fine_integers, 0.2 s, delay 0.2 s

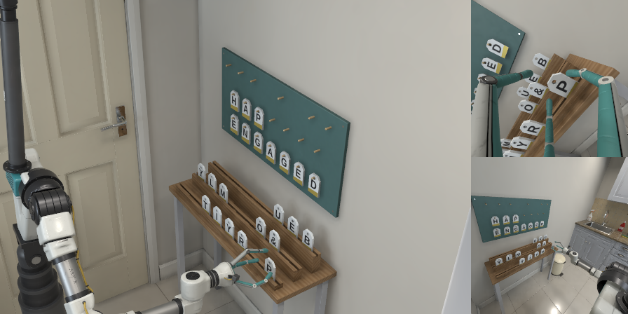R 705 -452 100, 99 4 -12, -12 0 -99, 81, tips 0 -47 199, 41 24 200, -41 23 200. Base. Camera -220 -1792 1536, 44 73 -52, 86 -51 1
70467,-45229,10046,-13110,12669,-11246,8109,0,-4704,19920,4083,2352,19953,-4051,2318,19950,0,0,0

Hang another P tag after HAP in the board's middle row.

71409,-45290,9936,-13108,12672,-11247,8136,0,-4725,19922,4064,2377,19956,-3990,2373,19965,-11,9,1
